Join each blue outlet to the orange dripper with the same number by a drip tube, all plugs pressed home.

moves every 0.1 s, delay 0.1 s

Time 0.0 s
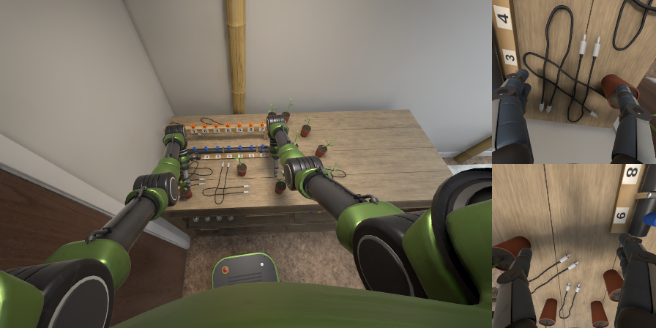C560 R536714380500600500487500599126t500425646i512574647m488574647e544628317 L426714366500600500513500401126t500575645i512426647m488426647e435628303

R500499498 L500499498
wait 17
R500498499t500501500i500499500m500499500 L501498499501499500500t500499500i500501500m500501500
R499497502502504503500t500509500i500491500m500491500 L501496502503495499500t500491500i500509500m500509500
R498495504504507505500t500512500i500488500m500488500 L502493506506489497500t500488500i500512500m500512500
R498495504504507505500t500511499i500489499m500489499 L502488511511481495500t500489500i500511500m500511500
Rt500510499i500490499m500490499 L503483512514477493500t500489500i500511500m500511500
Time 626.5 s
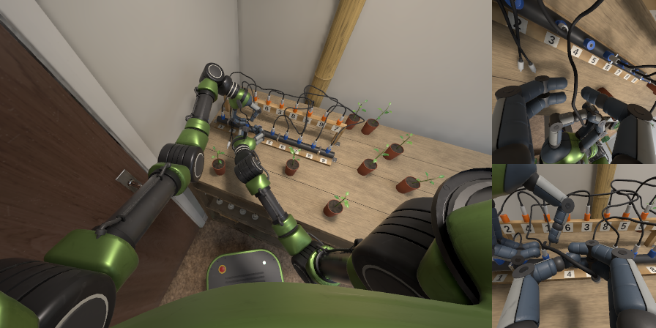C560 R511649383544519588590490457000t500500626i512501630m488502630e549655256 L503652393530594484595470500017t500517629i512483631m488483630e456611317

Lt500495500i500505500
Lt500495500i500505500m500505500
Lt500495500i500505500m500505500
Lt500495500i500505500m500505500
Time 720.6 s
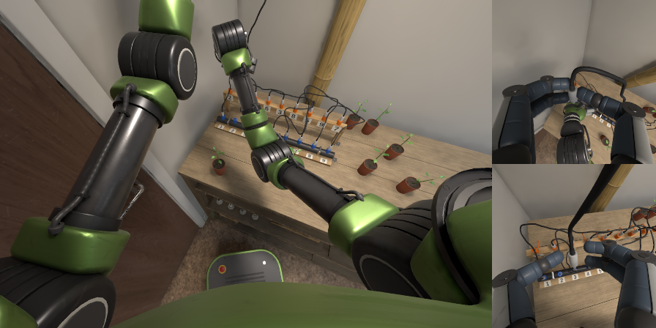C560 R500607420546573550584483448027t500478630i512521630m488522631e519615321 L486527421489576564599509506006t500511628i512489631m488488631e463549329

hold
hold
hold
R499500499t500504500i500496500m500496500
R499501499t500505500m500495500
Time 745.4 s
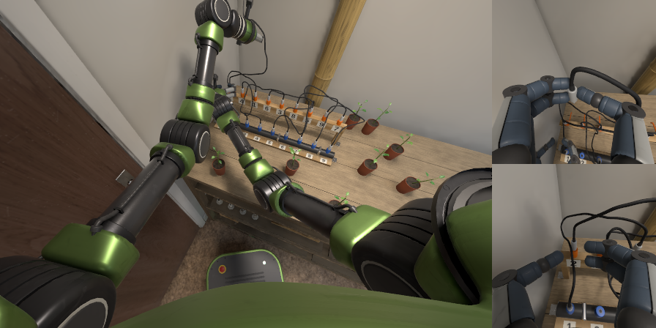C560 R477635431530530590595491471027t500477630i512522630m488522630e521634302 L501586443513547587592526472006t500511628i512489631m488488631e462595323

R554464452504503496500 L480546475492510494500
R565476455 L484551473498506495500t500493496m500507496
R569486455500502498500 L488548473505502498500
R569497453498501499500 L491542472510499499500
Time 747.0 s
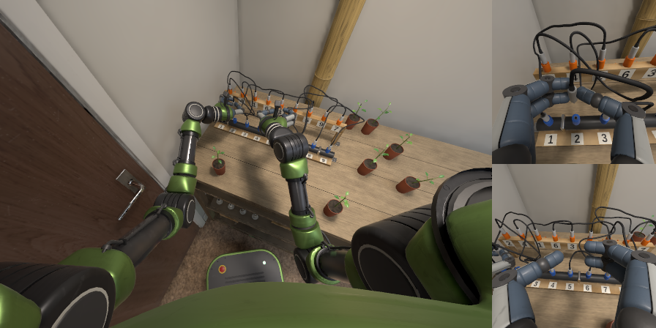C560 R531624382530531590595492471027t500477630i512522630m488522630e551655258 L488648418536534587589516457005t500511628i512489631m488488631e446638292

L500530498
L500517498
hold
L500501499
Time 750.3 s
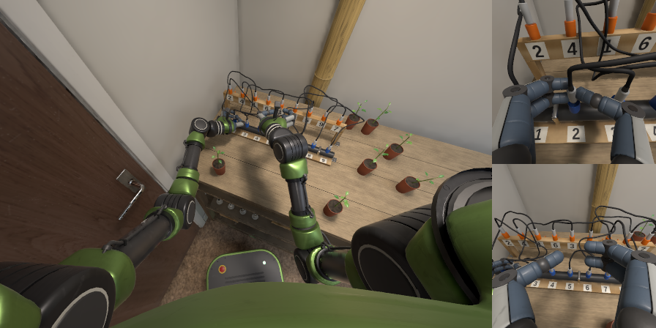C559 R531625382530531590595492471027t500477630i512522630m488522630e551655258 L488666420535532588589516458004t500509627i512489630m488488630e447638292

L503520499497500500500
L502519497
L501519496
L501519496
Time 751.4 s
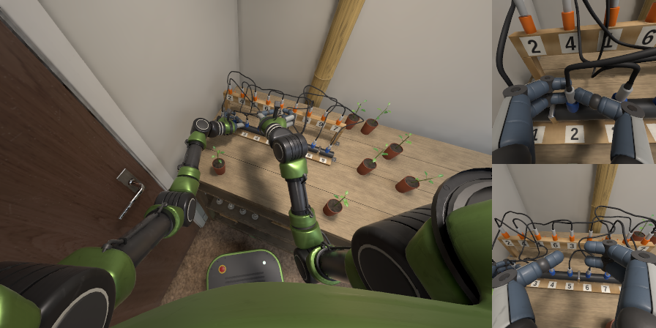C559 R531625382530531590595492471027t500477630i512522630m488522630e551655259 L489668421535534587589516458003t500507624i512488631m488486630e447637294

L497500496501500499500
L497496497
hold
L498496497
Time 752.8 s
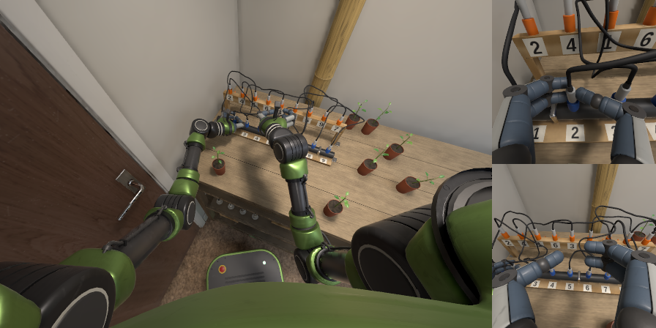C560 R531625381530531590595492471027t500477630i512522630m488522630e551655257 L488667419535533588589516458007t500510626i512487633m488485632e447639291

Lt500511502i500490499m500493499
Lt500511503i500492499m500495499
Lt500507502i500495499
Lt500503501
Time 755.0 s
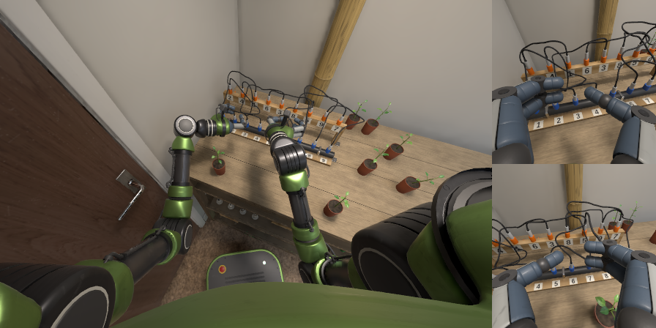C560 R542626370551532580585495448027t500477630i512522630m488522630e554655248 L494635391553524581580517443027t500523629i512478631m488478631e445648274

R533503466502521501500 L546505461493500495500
R526502472502518501500 L539514468491502495500
R521501478502515501500 L531518474491503496500
R515500483502512501500 L523516480492504497500
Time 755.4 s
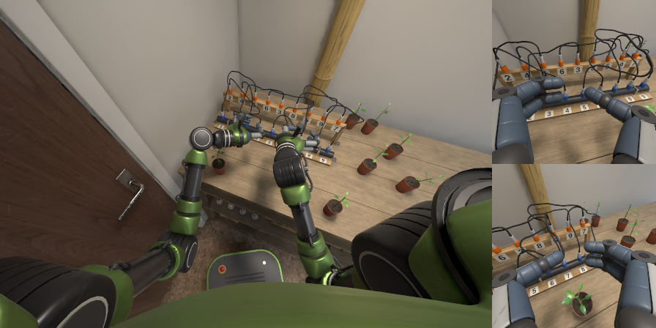C559 R555628358569531565569498428027t500477630i512522630m488522630e557654241 L510635377555526579581508441027t500523629i512478631m488478631e448651265

R511500487501509501500 L517513484494503498500
R506500492 L511507490496502499500
hold
R500500498501501500500
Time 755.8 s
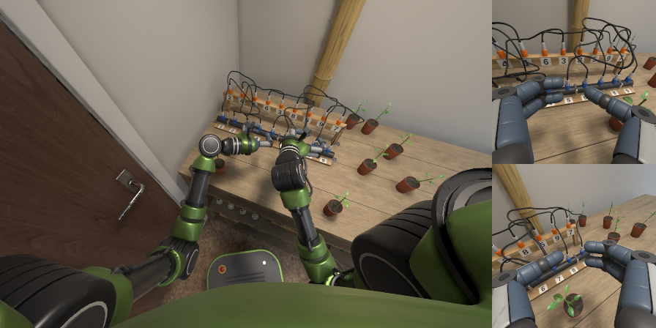C559 R560628353576531557560500420027t500477630i512522630m488522630e558654239 L517640371558531575579501438027t500523629i512478631m488478631e449652262

hold
hold
R500499499
hold
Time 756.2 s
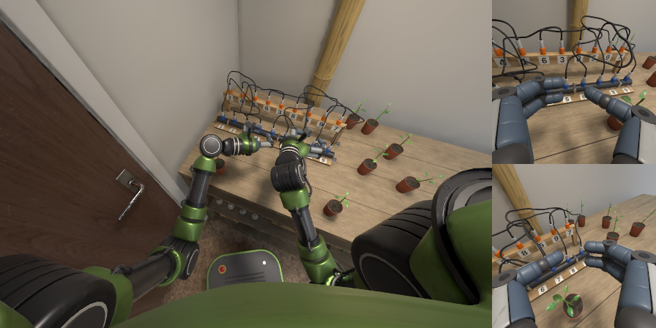C559 R560628353576531557560501420027t500477630i512522630m488522630e559654238 L518640371559531575579500438027t500523629i512478631m488478631e449652262

hold
hold
hold
hold
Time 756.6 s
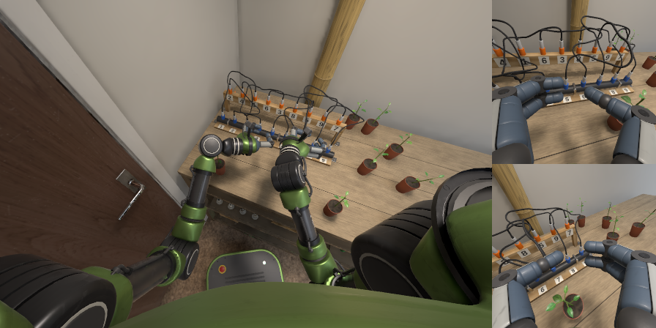C559 R560628353576531557560501420027t500477630i512522630m488522630e559654238 L518640371559531575579500438027t500523629i512478631m488478631e449652262

hold
hold
hold
hold
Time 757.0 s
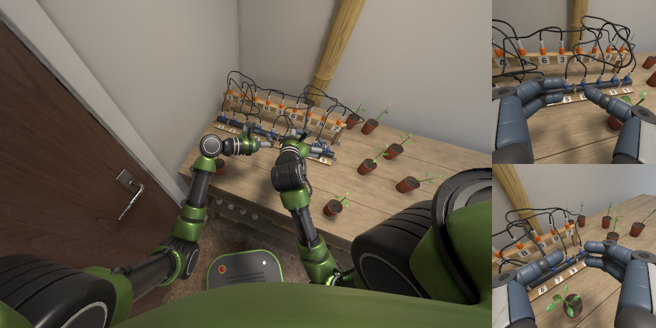C559 R560628353576531557560501420027t500477630i512522630m488522630e559654238 L518640371559531575579500438027t500523629i512478631m488478631e449652262

done
